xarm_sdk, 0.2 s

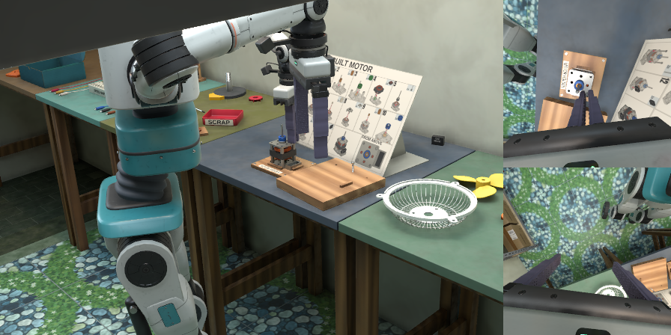R 331 -386 318, 0 0 -100, 0 100 0, 128. L 425 213 93, 0 0 -100, 65 76 0, 7. Base. Camera 46 -1541 771, 13 91 -39, 98 -17 -6
right.set_servo_cartesian([330.9, -386.2, 318.5, 180.0, 0.0, -179.9])
right.set_gripper_position(850)
left.set_servo_cartesian([425.3, 212.7, 93.0, 179.9, 0.3, 139.8])
left.set_gripper_position(49)
base.move(0.0, 0.0, 0.0)

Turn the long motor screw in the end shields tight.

right.set_servo_cartesian([330.5, -386.0, 318.5, 180.0, 0.0, -179.9])
left.set_servo_cartesian([424.2, 213.5, 93.0, 180.3, -0.1, 139.8])
left.set_gripper_position(148)
base.move(-0.1, 0.1, 0.0)
